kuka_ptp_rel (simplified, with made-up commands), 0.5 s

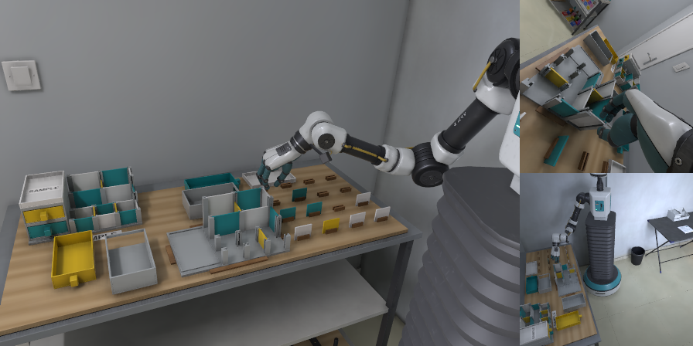R joints 9 24 102 22 -66 -21, 509 -367 151, 16 -26 -95, 93 36 6, 16, tips 15 31 125, 23 62 125, 6 62 126, -10 40 65, -21 39 59. Torso joints 438. Base. Camera 535 656 692, 1 -90 -44, -100 -3 3

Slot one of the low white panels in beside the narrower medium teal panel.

PTP_REL {A1 -11.05, A2 2.19, A3 8.24, A4 -14.90, A5 -2.90, A6 23.68}
GRIP(15.5)
